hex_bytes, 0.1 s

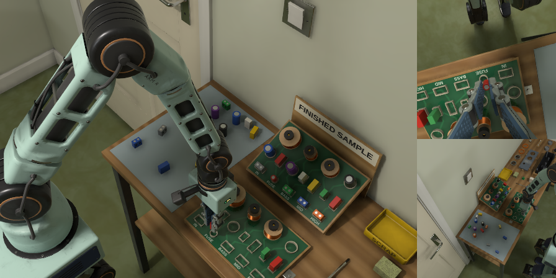R -4 1064 616, 0 100 1, -67 -1 74, 12. Base. Camera 1131, -1 77 63, 100 1 0

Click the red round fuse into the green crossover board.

8037FF816800800800FFF800800800
